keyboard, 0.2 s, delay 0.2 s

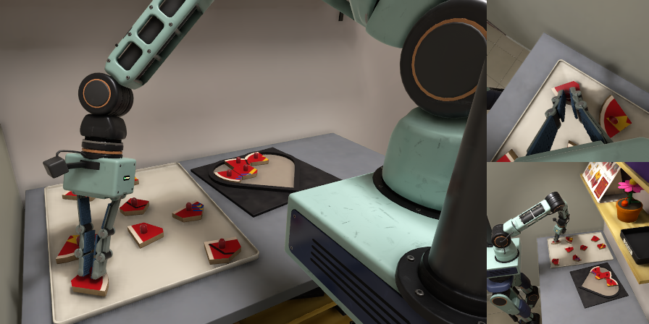R -246 402 473, -10 94 -34, -97 -1 24, 12. Base. Camera 1227, 1 41 91, 100 -2 0

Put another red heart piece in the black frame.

> d10 r18 w20 e11 x6
